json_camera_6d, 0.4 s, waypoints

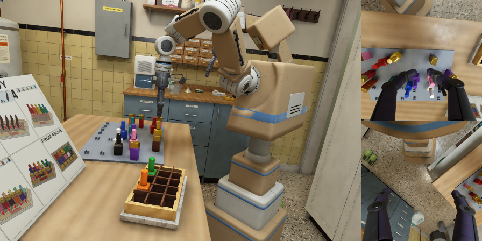R 180 -237 1203, -10 96 27, -68 13 -72, 126, tips 0 -74 146, 0 74 147. L -80 -32 872, -11 96 26, 14 27 -95, 20, tips 0 19 146, 0 -18 146. Base. Camera 1223, 10 -96 -27
{"right": {"position": [0.180, -0.237, 1.203], "rotation": [0.725, 0.260, -0.637, -0.681, 0.135, -0.720], "gripper": 0.126, "thumb": [0.000, -0.074, 0.146], "index": [0.000, 0.074, 0.147]}, "left": {"position": [-0.080, -0.032, 0.872], "rotation": [0.984, 0.069, 0.164, 0.139, 0.272, -0.952], "gripper": 0.020, "thumb": [0.000, 0.019, 0.146], "index": [0.000, -0.018, 0.146]}, "base": [0.000, 0.000, 0.000]}

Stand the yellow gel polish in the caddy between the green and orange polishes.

{"right": {"position": [0.181, -0.237, 1.203], "rotation": [0.726, 0.260, -0.637, -0.680, 0.133, -0.721], "gripper": 0.126, "thumb": [0.000, -0.074, 0.146], "index": [0.000, 0.074, 0.147]}, "left": {"position": [-0.087, -0.033, 0.971], "rotation": [0.994, 0.092, 0.066, 0.037, 0.281, -0.959], "gripper": 0.020, "thumb": [0.000, 0.018, 0.146], "index": [0.000, -0.018, 0.146]}, "base": [0.000, 0.000, 0.000]}
